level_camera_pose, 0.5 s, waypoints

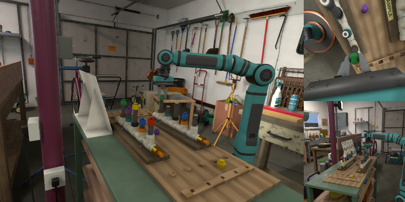R 70 203 1018, 0 100 0, -94 0 -34, 28. Camera 376, 1 22 98, 100 -6 0
R518551505500600500406500466028

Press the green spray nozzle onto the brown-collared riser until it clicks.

R517551505500600500406500467000
